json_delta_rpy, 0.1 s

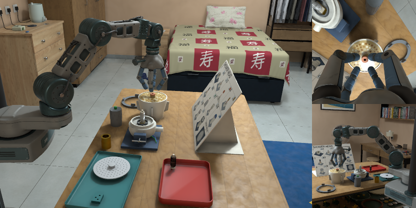R 592 301 158, 0 -1 -100, 16 99 -1, 39, tips 0 -29 157, 29 0 157, 0 29 157, -30 0 157. Base. Camera 553 -1037 675, 4 91 -41, 100 -4 1

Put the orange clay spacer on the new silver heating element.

{"arm": {"position": {"x": 0.3, "y": 1.6, "z": -2.5}}}
